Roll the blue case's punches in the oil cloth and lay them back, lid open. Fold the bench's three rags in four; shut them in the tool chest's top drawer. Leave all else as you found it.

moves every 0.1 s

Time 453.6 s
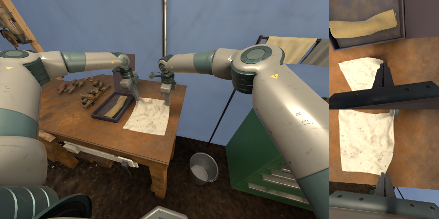C542 R503616391502599510525490596002e558530322 L453617404516598506525490596002e386536337 E515542

hold
R500497494501500500500 L500496494501500500500
R499495489502500500500 L498494489502500500500
R497492482503500499500 L496491481504500500500
R496489476505500500500 L494488475505499500500
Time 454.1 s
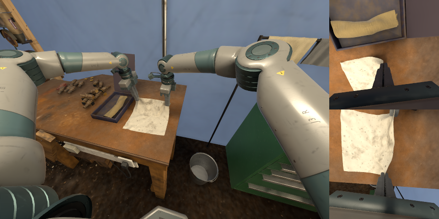C542 R503616389503599512525488596002e560527321 L453616402516598508525488596002e383536335 E515542

R496488472505500499500 L492488470506499500500
R495490470506500499500 L492489468506500499500
R495494469507500499500 L492493468507500499500
R494498470509500499500 L492498469508500498500
R493502469509500498500 L493501469509500498500
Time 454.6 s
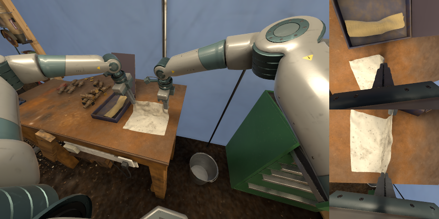C542 R501613379504598521525479595002e564517318 L450613391517597517524479595002e372535327 E515542

R493504469510500498500 L493504468510500497500e472507474
R493506470510500497500 L493506468510500497500
R494509470510500497500 L493509469510500497500
R494512471510500497500 L494511470510500497500
R494515472510500498500e484494498 L494515471510500497500
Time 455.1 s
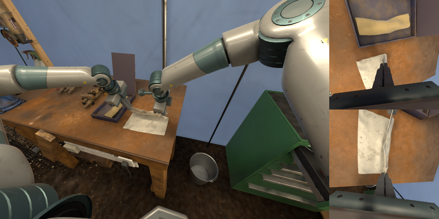C542 R498616367508593535523464590002e560509315 L447616378520593531523465591002e361539316 E515542

R495517473510500498500e488504502 L494516472510500497500
R494517474510500498500e491514506 L494517473511500497500
R494518475510499497500e493521509 L495518473510500497500
R494519476510500497500e493529512 L495519474510500497500
R495520476510500497500e493534513 L495520475510501497500
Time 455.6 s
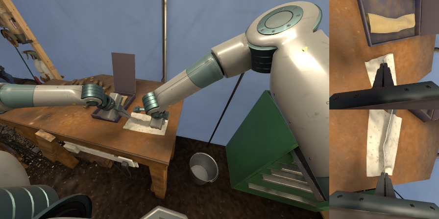C542 R496623358511588547522452585002e557512317 L444623369524587543521452585002e353546306 E515542

R494521477510500498500e492537513 L495521476510500498500
R495518480509500498500e491534511 L496518479509500498500
R496514484507500498500e493530509 L497514483507500498500
R498508490505500499500 L499508489
R499504494
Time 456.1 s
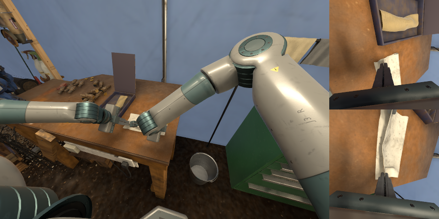C542 R494629352513583555521444580002e554524321 L443629362526582552520443580002e349552299 E515542

hold
hold
hold
hold
R501499499500500500518 L500499498501500500518
hold
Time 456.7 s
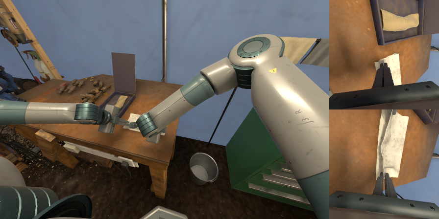C542 R494630351513582556520443579019e554525321 L443630362526581552520443579010e348552299 E515542

R501499499
hold
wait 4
R500495495 L499494496
R499489492 L498489493499500501500
R498481487 L495481489
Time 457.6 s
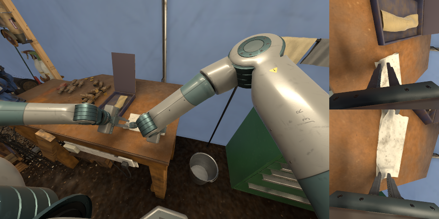C542 R494629350513582556520443579020e554524321 L442629361526581552520442579020e348552297 E515542

R496475484499502501500 L492475485498500501500
R495472483498504503500 L487471484497500501500
R494471484496506505500 L483471483495500502500
R494472485495508507500 L481471484494499503500
R493473487494510508500 L480473485493499503500
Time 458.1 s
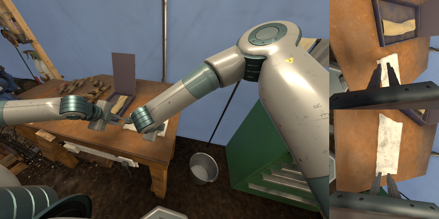C542 R492619345512584553527446580020e556519319 L437619356524584549521447582020e344552289 E515542

R494477489494509508500 L482476487493499503500
R495481491495508507500 L485480489494500503500
R497488494
L496493495
hold
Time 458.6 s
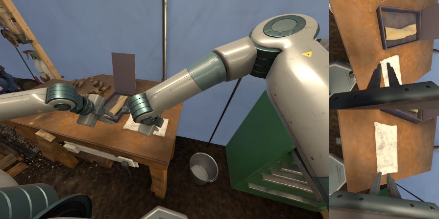C542 R490613342510588546538454580020e559516319 L432612353522588543522453585020e342552285 E515542

L500498498
hold
hold
R500498500499503501540e498499500 L498497499499500500500
R498498502498506503540 L494495500498500501500
R496497505497511505531 L488492501497499502500
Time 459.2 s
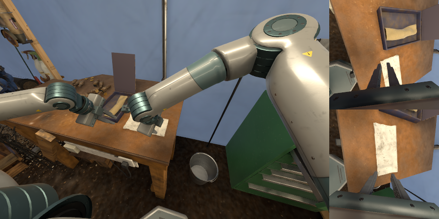C542 R490612342510588546540454580050e559516318 L431612352521588542522454586020e342552284 E515542

R494497506496515506500 L483489501497499502500
R493497508496517507500 L480488502496499503500
R492497508495518508500 L479487502496499503500
R492496509495518508500 L479486502496499503500
R492496509495519509500 L479486502496499503500
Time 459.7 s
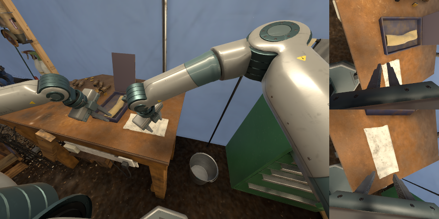C542 R487612345511592538558463572065e559519320 L424608353518591538523459588020e341553282 E515542

R492496509496519508500 L479486502496499503500
R492497509496519508500 L478486502496499503500
R491496509496519508500 L478487501496499503500
R491496509495519509500 L478486502496500503500
R492497509495519509500 L479487502496500503500
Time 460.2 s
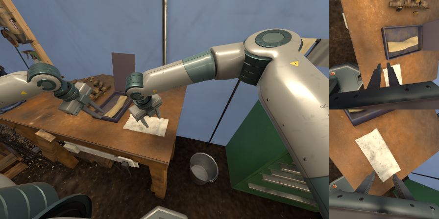C542 R483611350509595529580476555065e558522321 L415603355514593533523465591020e340553280 E515542

R492498509495519508500 L480487502496499503500
R492499509495519507500 L482489502496499503500
R492501509495519506500 L484490502497499503500
R492503509495520505500 L486492502497500503500
R492505510495520504500 L488493502497500502500
